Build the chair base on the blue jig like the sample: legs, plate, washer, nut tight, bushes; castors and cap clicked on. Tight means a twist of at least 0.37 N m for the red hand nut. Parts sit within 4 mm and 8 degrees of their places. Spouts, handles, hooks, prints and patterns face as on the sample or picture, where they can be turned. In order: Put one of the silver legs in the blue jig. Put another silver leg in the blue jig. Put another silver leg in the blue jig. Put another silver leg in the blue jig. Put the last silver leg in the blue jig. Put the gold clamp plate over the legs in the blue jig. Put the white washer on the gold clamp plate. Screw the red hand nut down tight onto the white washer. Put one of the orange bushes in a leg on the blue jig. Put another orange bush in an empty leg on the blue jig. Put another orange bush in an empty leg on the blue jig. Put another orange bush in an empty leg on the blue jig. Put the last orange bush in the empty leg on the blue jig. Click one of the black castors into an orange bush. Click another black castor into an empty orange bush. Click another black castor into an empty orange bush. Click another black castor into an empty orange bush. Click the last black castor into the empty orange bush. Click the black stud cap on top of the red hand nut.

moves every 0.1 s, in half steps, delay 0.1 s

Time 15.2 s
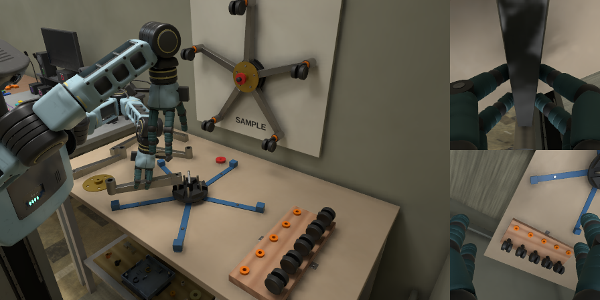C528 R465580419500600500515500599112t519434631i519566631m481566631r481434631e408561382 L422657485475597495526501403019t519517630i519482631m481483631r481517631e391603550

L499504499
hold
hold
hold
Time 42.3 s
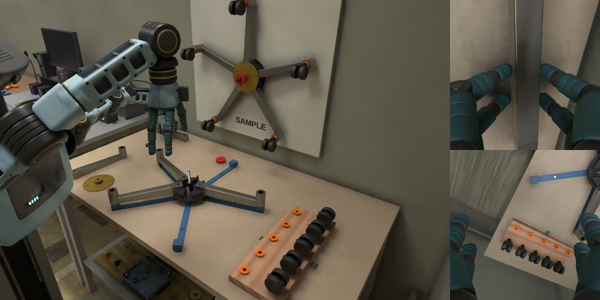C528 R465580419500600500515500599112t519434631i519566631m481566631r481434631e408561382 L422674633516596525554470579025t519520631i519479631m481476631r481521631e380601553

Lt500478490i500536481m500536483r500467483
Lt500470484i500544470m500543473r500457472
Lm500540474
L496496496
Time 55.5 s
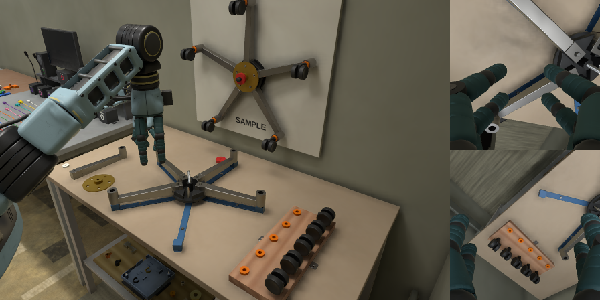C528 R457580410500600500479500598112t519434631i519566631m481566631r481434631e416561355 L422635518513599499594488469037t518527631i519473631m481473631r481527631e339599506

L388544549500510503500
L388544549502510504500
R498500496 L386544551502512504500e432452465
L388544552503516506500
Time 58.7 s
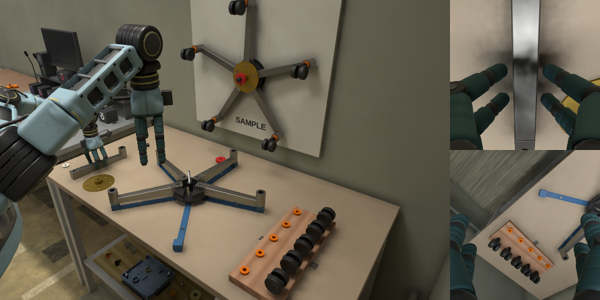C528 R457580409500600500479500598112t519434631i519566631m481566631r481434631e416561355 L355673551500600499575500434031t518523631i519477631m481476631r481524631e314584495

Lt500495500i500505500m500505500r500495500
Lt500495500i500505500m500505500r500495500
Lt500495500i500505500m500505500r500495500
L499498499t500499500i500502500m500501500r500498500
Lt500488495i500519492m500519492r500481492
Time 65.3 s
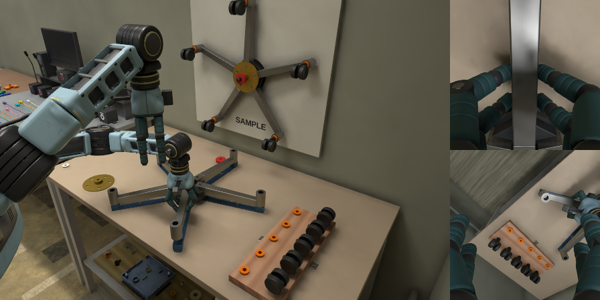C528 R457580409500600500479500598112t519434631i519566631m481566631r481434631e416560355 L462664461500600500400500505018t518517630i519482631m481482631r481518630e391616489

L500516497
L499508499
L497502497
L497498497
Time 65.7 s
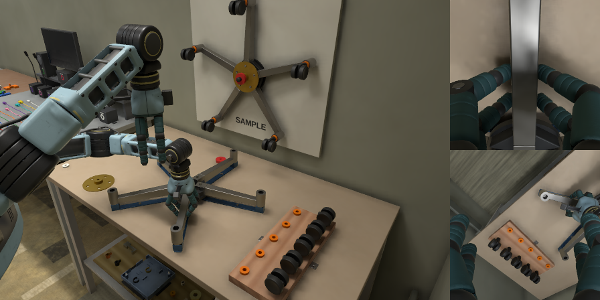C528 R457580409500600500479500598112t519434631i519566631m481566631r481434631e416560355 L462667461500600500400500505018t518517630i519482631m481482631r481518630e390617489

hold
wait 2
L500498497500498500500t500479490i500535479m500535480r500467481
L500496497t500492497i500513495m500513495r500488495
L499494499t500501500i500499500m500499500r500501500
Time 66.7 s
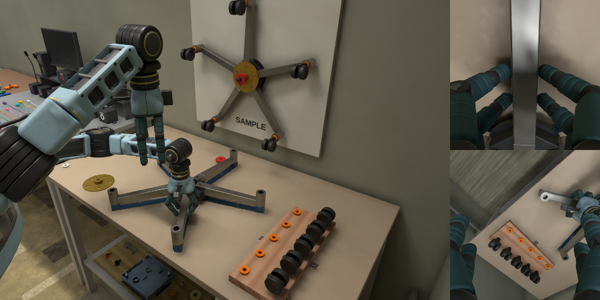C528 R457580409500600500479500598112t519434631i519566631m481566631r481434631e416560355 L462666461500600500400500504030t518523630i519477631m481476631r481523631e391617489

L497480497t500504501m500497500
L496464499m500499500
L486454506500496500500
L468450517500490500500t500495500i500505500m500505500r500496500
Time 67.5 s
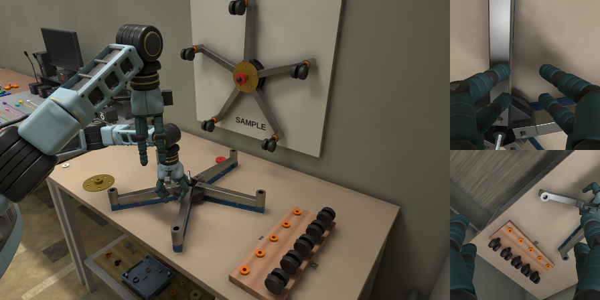C528 R457580409500600500479500598112t519434631i519566631m481566631r481434631e416560355 L449655469502600500401502489027t518521631i519478631m481478631r481523631e378613498

L382492574500456503500t501500500i500501500m500500501r500499500
L380498572500454503500t500503501i500497501m500496501
L380502572499454504500i500493502
L380506572499452501500m500497501
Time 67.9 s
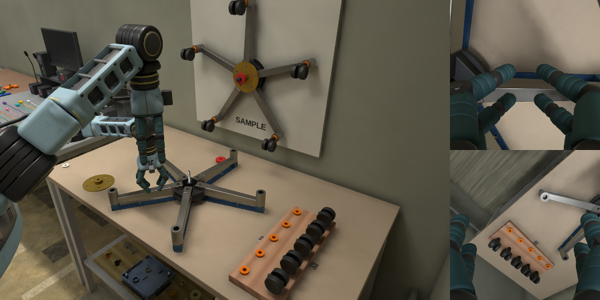C528 R457580409500600500479500598112t519434631i519566631m481566631r481434631e416561355 L429655482501600500407501464024t519520631i519480631m481480631r481520630e356608506

L380510572499452501500r500501501
L379512571500452503500
L379514571500452503500
L380516569500452503500
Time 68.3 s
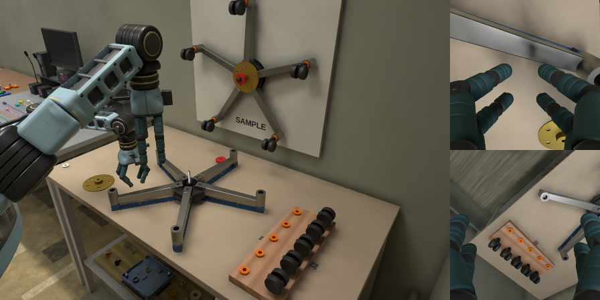C528 R457580409500600500479500598112t519434631i519566631m481566631r481434631e416561355 L409657495501600500420501439026t518521631i519479631m481479631r481521631e333597505

L380516569499454501500e392442456
L382518568499456501500e404450451
L382518568499456501500e413458448
L380520567501458501500
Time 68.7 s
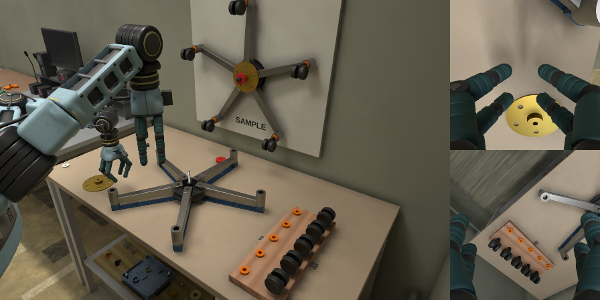C528 R457580409500600500479500598112t519434631i519566631m481566631r481434631e416561355 L389661507500600499440500420026t518521631i519479631m481479631r481521631e315588497

L384522565501460501500
L392522559501464501500
L413520548501472501500
L437514534501480501500
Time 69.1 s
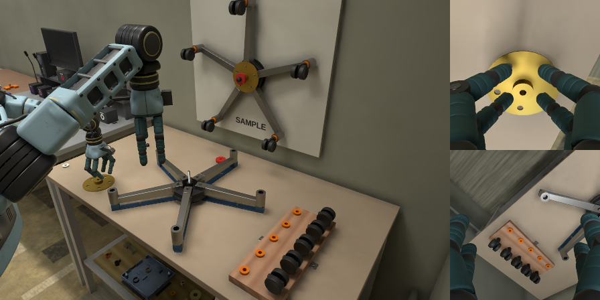C528 R457580409500600500479500598112t519434631i519566631m481566631r481434631e417560355 L371665518500600500458500409026t518521631i519479631m481479631r481521631e305582488

L464508519
hold
L494500500
hold
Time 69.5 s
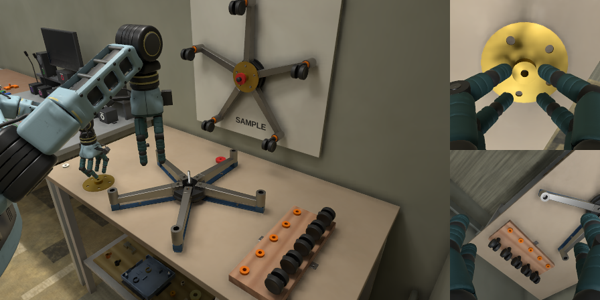C528 R457580409500600500479500598112t519434631i519566631m481566631r481434631e417561355 L366666521500600500463500407026t518521631i519479631m481479631r481521631e304582487

hold
L499508499500498500500
L499520499
L500534497
L500540497
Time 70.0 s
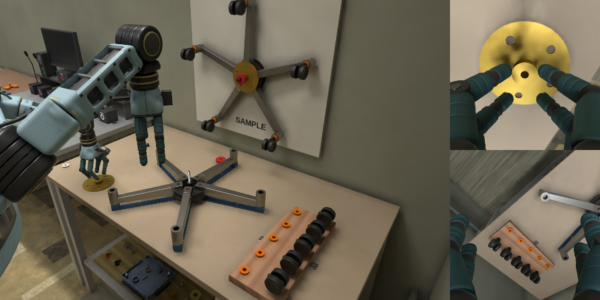C528 R457580409500600500479500598112t519434631i519566631m481566631r481434631e417560355 L366669521500600500463500407026t518521631i519479631m481479631r481521631e304582488

L500538497
L500530497e509512511
L499516499e505512507
L499506499
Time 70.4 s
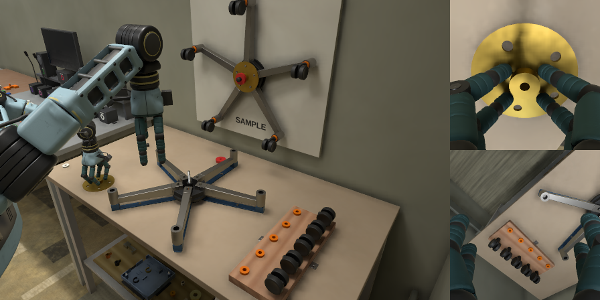C528 R457580409500600500479500598112t519434631i519566631m481566631r481434631e416561355 L366674521500600500463500407026t518521631i519479631m481479631r481521631e306584490

hold
Lt500496500i500504500m500505500r500495500
hold
Lt500496500i500504500m500505500r500495500
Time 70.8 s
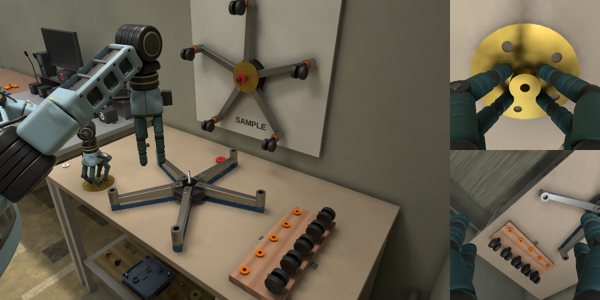C528 R457580409500600500479500598112t519434631i519566631m481566631r481434631e416561355 L366674521500600500463500407021t518518631i519481631m481482631r481519631e306584490

Lt500496500i500504500m500505500r500500499
Lt500496500i500504500m500505500r500501500
Lt500496500i500504500m500505500
Lt500501500i500504500m500505500
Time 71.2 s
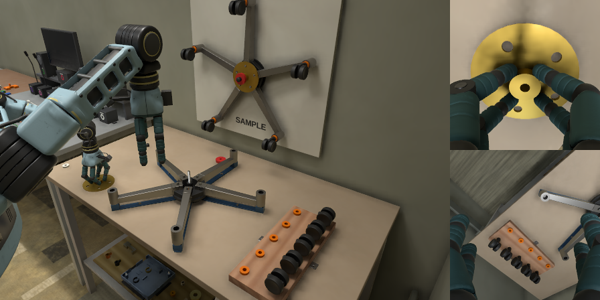C528 R457580409500600500479500598112t519434631i519566631m481566631r481434631e416561355 L366674521500600500463500407014t518515631i519485631m481486631r481519631e306584490

Lt500497499i500504499m500504499r500496499
Lt500492497i500510496m500510496r500488496
Lt500486494i500516492m500516492r500482492
Li500516492m500516492r500484493
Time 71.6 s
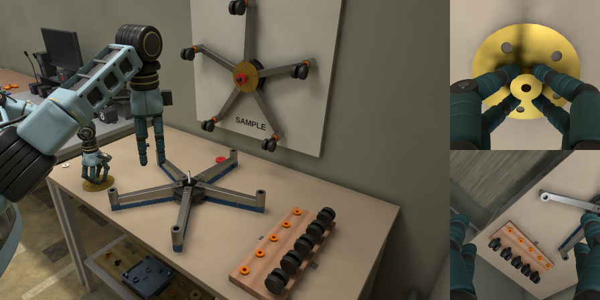C528 R457580409500600500479500598112t519434631i519566631m481566631r481434631e416561355 L366675521500600500463500407010t519513630i519487630m481489630r481514630e306584490

Lr500486494
Lr500487495
Lt499490496i500516493
hold
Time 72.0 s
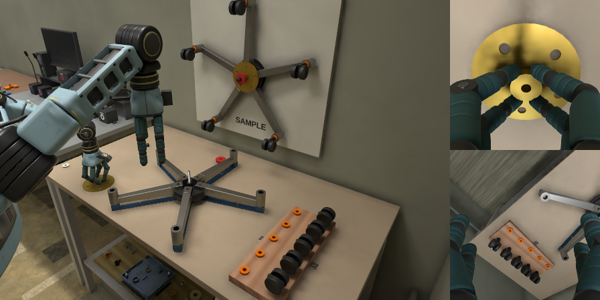C528 R457580409500600500479500598112t519434631i519566631m481566631r481434631e416561355 L366675521500600500463500407009t519513630i519488630m481490630r481512629e306584490

hold
L499496499
L499494499
L499490499
L500484497
L504474496
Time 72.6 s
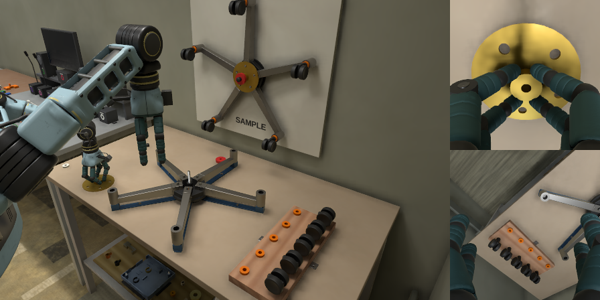C528 R457580409500600500479500598112t519434631i519566631m481566631r481434631e416561355 L366674521500600500463500407009t519513630i519488630m481490630r481512629e306584489

L514466494500498500500
L542460489500496500500
L573456482500494500500
L599454477500490500500
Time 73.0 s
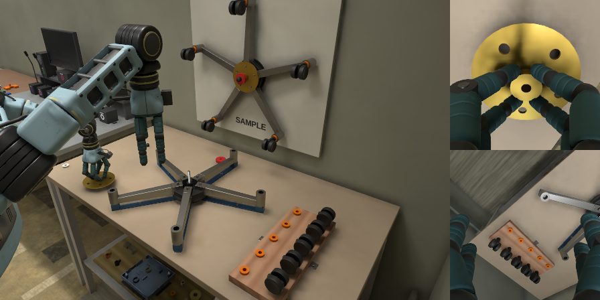C528 R457579409500600500479500598112t519434631i519566631m481566631r481434631e416561355 L370669520500600500465500406009t519513630i519488630m481490630r481512629e307584491

L615456472500488500500
L622456470500484500500
L620456469501482499500
L620454469501478499500
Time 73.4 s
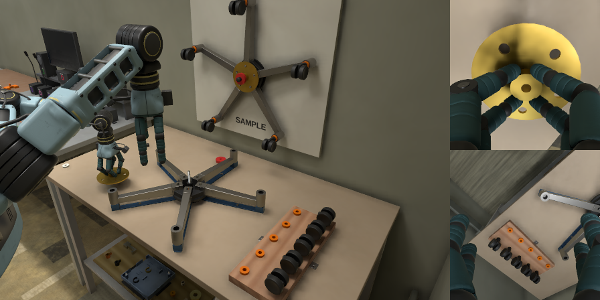C528 R457580409500600500479500598112t519434631i519566631m481566631r481434631e416561355 L390662516499600500472499404009t519513630i519488630m481490630r481512629e320589499

L619454467501474499500
L619452467500470497500
L619450467500468497500
L617448466501464499500i501516492m501513494r501489495
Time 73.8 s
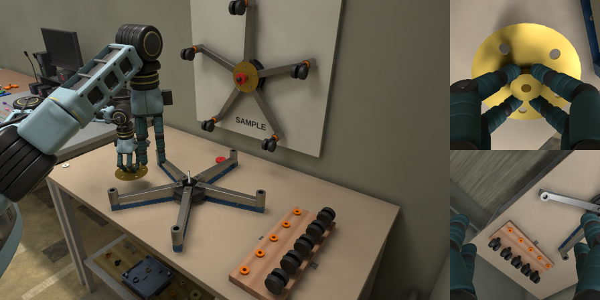C528 R457580409500600500479500598112t519434631i519566631m481566631r481434631e416561355 L410654511499600500487500401009t519513630i519488630m481490630r481512629e337599506

L617448466501462499500e629552507
L617448466501458499500e633542494
L619450465501456499500e635526482
L619458465501456499500
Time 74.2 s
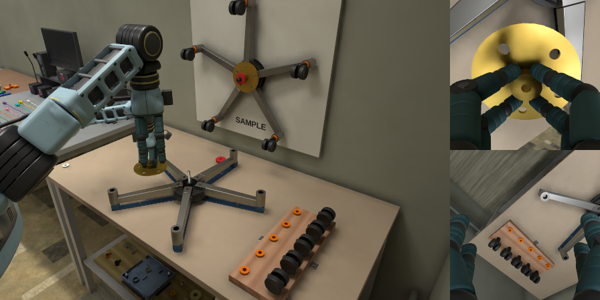C528 R457580409500600500480500598112t519434631i519566631m481566631r481434631e416560355 L431646505499600499510500401009t519513630i519488630m481490630r481512629e359607505

L620468466501460499500
L620484469501466499500
L615498472501474499500
L591510477501484499500i501516492m501513494r501488495
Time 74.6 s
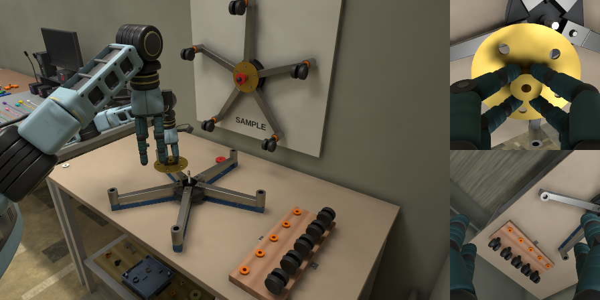C528 R457580409500600500479500598112t519434631i519566631m481566631r481434631e416560355 L452641500499600499533499406009t519513630i519488630m481490630r481512629e381608498

L563518484503492497500i501516493m501513494r501488495
L532514491i501516493m501513494r501489495
Li501516492m501513494r501489495
L500500500501500499500i501516492m501513494r501489495
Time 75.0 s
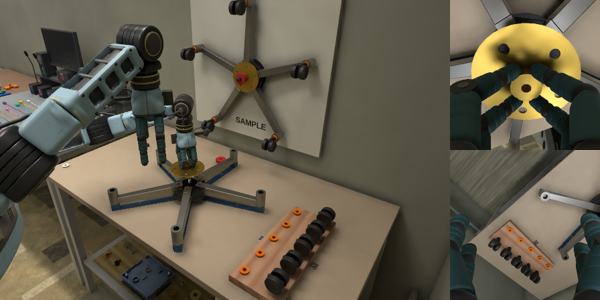C528 R457580409500600500479500598112t519434631i519566631m481566631r481434631e416560355 L463644497499600499538500408009t519513630i519488630m481490630r481512629e389608493

Li501516492m501513494r501489495
Li501516492m501513494r501488495
L499496499i502516492m502513494r502488495
Li502516492m502513494r502488495
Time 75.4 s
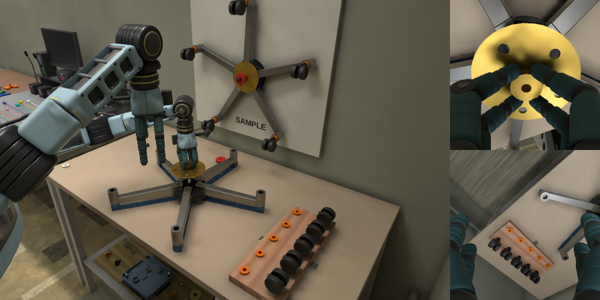C528 R457580409500600500479500598112t519434631i519566631m481566631r481434631e416560355 L463645498500600500538500408009t519513630i519488630m481490630r481512629e389608493

Li502516492m502513494r502489495
L497498497501502499500i502516492m502513494r502489495
L497504497500504497500i502516492m502513494r502488495
L497510497i502516492m502513494r502488495
L497512497500504497500i502516492m502513494r502488495
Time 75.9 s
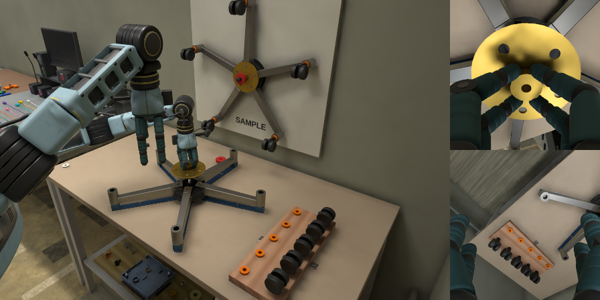C528 R457580409500600500479500598112t519434631i519566631m481566631r481434631e416560355 L463645498500600500537500407009t519513630i519488630m481490630r481512629e388608493

L498510496i502516492m502513494r502488495
L498510496i502516492m502513494r502489495
L497508497i502516492m502513494r502489495
Li502516492m502513494r502488495
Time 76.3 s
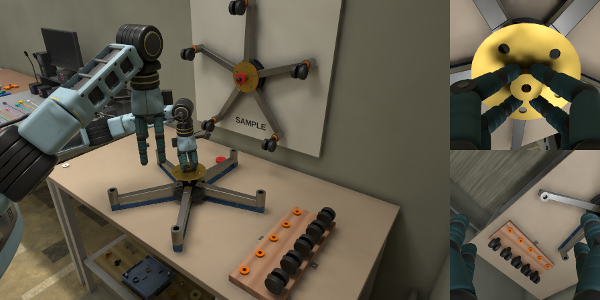C528 R457580409500600500479500598112t519434631i519566631m481566631r481434631e416560355 L463648498501600500536499407009t519513630i519488630m481490630r481512629e387609493

Li502516492m502513494r502488495
Li502516492m502513494r502488495
Li502516492m502513494r502488495
Li502516492m502513494r502489495
Li502516492m502512494r502489495
L499504499i502516492m502512494r502488495
L499512499i502516492m502512494r502488495
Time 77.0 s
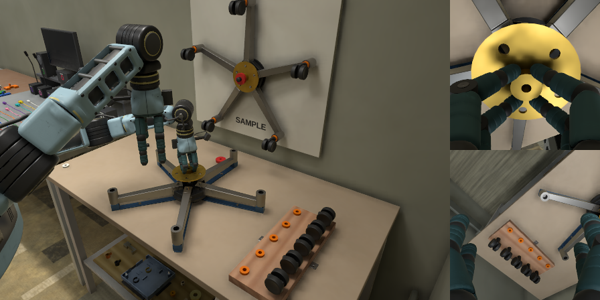C528 R457580409500600500479500598112t519434631i519566631m481566631r481434631e416560355 L463649498501600500536499407009t519513630i519488630m481490630r481512629e387610494

L497524497i502516492m502512494r502489495
L498532496i502516492m502512494r502489495
L497532497t498489496i502516493m502512495r502488496
L497528497500500500500i502516493m502512495r502488496
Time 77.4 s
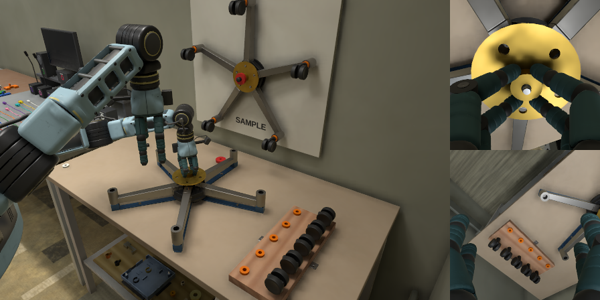C528 R457580409500600500479500598112t519434631i519566631m481566631r481434631e416560355 L463654498501600500536499407008t519513630i519488630m481490630r481513629e387612494

L497520497i502516492m502512494r502488495
L497516497i502516493m502513494r502488495
L500512497i502516493m503513494r503488495
L497508497i502516493m503513494r503488495
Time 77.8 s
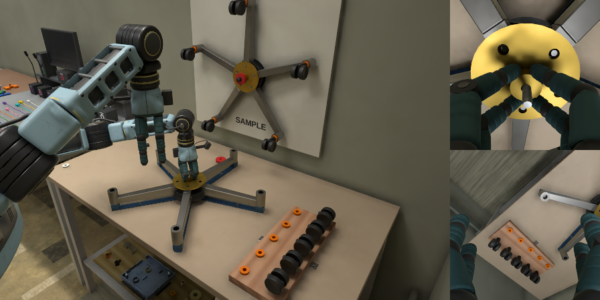C528 R457580409500600500479500598112t519434631i519566631m481566631r481434631e416560355 L463658498501600499536499407008t519512630i519488630m481490630r481512630e386613494

L497506497i502516493m503513494r503488495
L497502497i503516493m503513494r503488495
Li503516493m503513494r503488495
Li503516493m503513494r503488495
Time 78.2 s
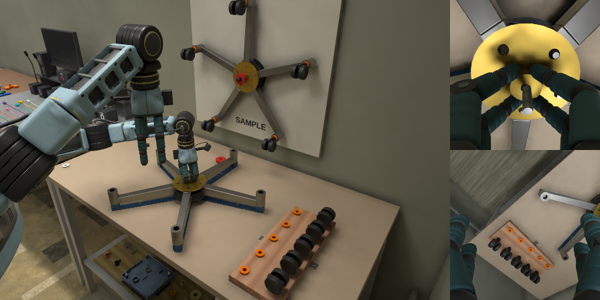C528 R457579409500600500479500598112t519434631i519566631m481566631r481434631e416560355 L463659498501600499536499407008t519512630i519488630m481490630r481512630e386614494

Li503516493m503513494r503488495
Li503516492m503513494r503488495
Li503516492m503513494r503488495
L497498497i503516492m503513494r503488495
Lt499495498i501508497m501507497r501494498
Lt500499500i500499500m500499500r500499500
L499496499t500502500i500498500m500498500r500502500
L499496499t500504500i500497500m500496500r500504500
Lt500507500i500495500m500492500r500507500
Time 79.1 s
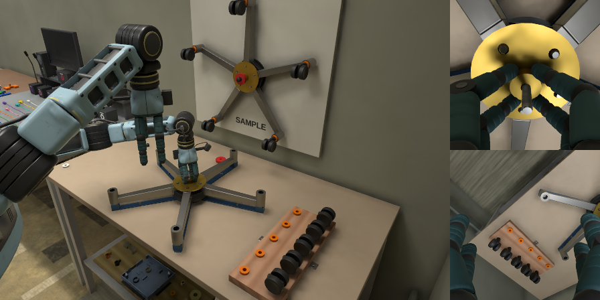C528 R457579409500600500479500598112t519434631i519566631m481566631r481434631e416560355 L463659498501600499536499407014t519515630i519485630m481487630r481514630e386613494

L497494497t499507500i500493500m500490500r500509500
L497484497i500495501m500493501r500508501
L497468497t500502501r500502501
L493446499500498500500t500500501
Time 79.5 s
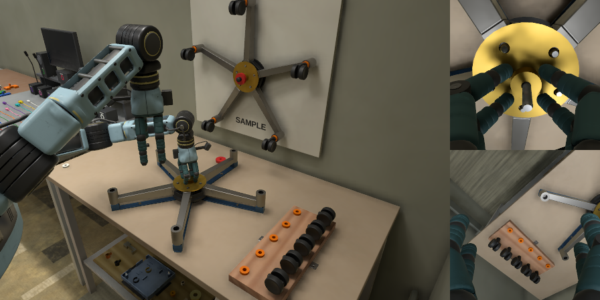C528 R457580409500600500479500598112t519434631i519566631m481566631r481434631e416560355 L463657498501600500536499407027t518522631i519479631m481479631r481523631e386613494

L486424501500496500500
L466420507500492500500t500503500i500497500m500497500r500503500
L440432516500486500500r500503500
L411456527499478501500i500497500
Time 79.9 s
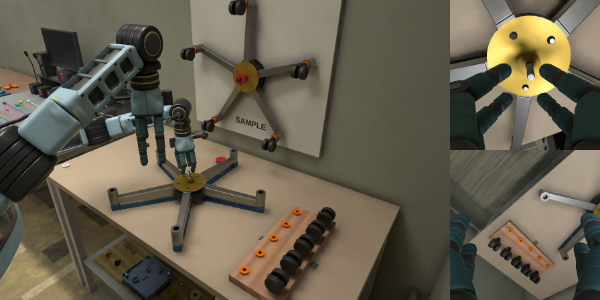C528 R457580409500600500479500598112t519434631i519566631m481566631r481434631e416560355 L458645499502600500540499408031t519524631i519477631m481477631r481524631e383609496

L387480535499472501500
L375500540500468503500
L369512540500466503500
L368520542500464503500
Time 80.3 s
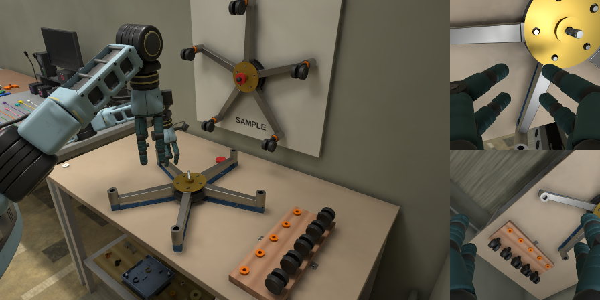C528 R457579409500600500479500598112t519434631i519566631m481566631r481434631e416560355 L439643506502600500555499417033t519525631i519475631m481476631r481524631e364608504

L368522542499464501500
L368524542499464501500
L368526542499466501500
L368528542499466501500
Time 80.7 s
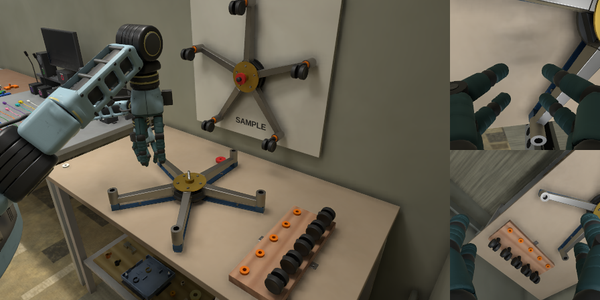C528 R457580409500600500479500598112t519434631i519566631m481566631r481434631e416561355 L417648514502600500571499430033t519525631i519475631m481476631r481525631e340600506

L368528542499466501500
L369526540499464501500e393442460
L370526542499464501500e407452456
L370526542499466501500e414460452
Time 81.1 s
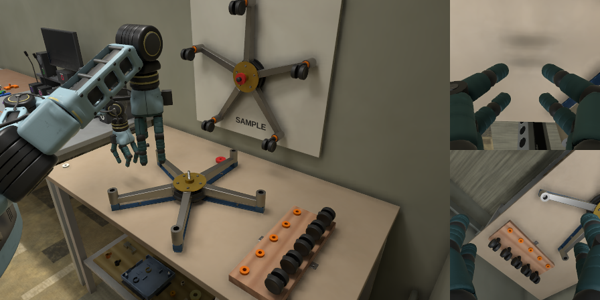C528 R457580409500600500479500598112t519434631i519566631m481566631r481434631e416561355 L394653521501600500584499446033t519525631i519475631m481476631r481525631e320590500

L370526544499466501500e424464450
L369524543499466501500e434472451
L369522543500466503500
L370522542501464501500
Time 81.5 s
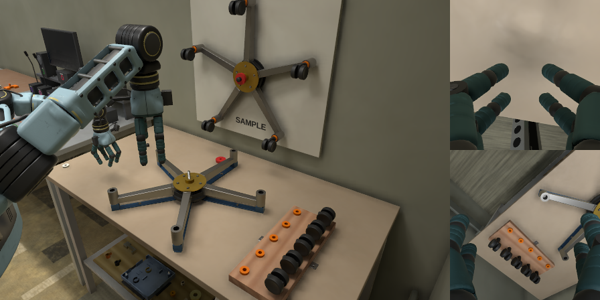C528 R457580409500600500479500598112t519434631i519566631m481566631r481434631e416561355 L372657529501600499593499464033t519525631i519475631m481476631r481525631e308584491

L372522543501464501500
L372522543501464501500
L370520544500466503500
L369520546500466503500e475504474
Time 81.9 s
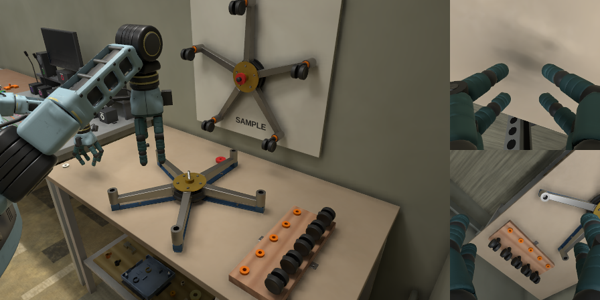C528 R457580409500600500479500598112t519434631i519566631m481566631r481434631e416561355 L351661537501600500599499485033t519525631i519475631m481476631r481525631e301581484

L369520546500466503500e478510480
L373518544501466501500e481514485
L379516544501466501500e488514492
L396514538501470501500e493516499
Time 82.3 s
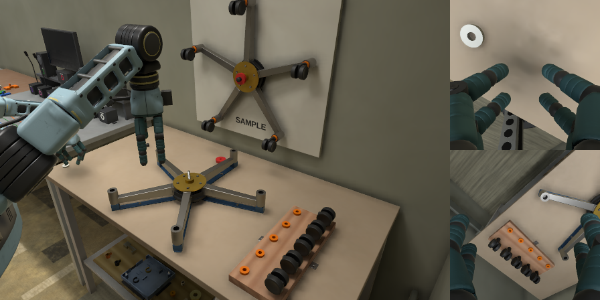C528 R457580409500600500479500598112t519434631i519566631m481566631r481434631e416561355 L331665545501600499600499503033t519525631i519475631m481476631r481525631e298583481

L418512528501478501500
L446508518501486501500
hold
hold
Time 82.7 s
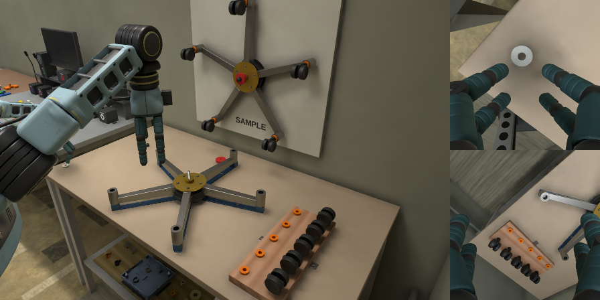C528 R457580409500600500479500598112t519434631i519566631m481566631r481434631e417561355 L318667550500600500599500516033t519525631i519475631m481476631r481525631e296585481

L499498499
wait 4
L501498499
hold
hold
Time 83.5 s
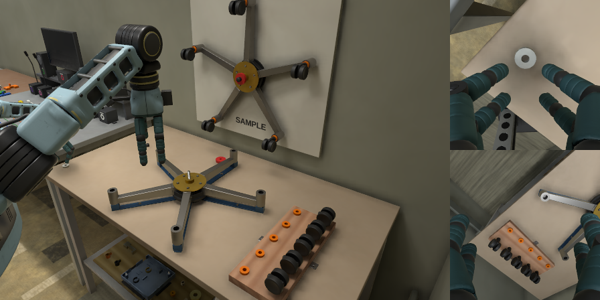C528 R457580409500600500479500598112t519434631i519566631m481566631r481434631e417561355 L318667550500600500599500516033t519525631i519475631m481476631r481525631e296585481

hold
L499510499
L497522497
L499536499
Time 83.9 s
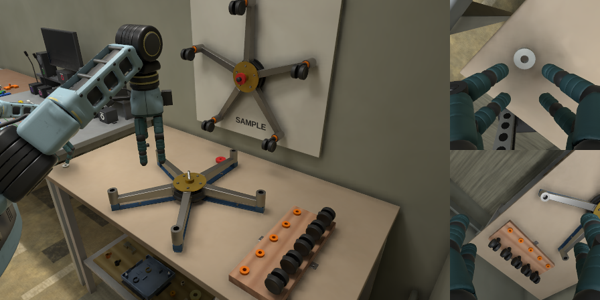C528 R457580409500600500479500598112t519434631i519566631m481566631r481434631e417561355 L318668550500600500599500516033t519525631i519475631m481476631r481525631e297586481

L499542499
L499540499
L497530497
L497518497
